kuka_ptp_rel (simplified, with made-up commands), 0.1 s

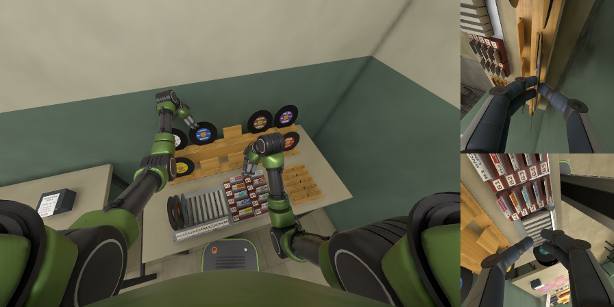R joints -12 5 126 10 -102 -160, 441 -79 324, -25 28 -93, -97 -8 24, 12, tips 0 -15 145, 12 14 147, -12 14 147. L joints 5 45 59 15 -74 -159, 753 194 310, -12 -47 -88, 93 25 -26, 0, tips 0 9 145, 12 -7 146, -12 -7 147. Torso joints 823. Base. Camera 106 -1 974, 56 -1 -83, -2 -100 0

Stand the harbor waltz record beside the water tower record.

R: GRIP(11.2)
L: SET_thumb({thumb_x 0.0, thumb_y -1.7, thumb_z -0.6})
L: SET_index({index_x 0.0, index_y 1.2, index_z -0.5})
L: SET_middle({middle_x 0.0, middle_y 1.0, middle_z -0.7})
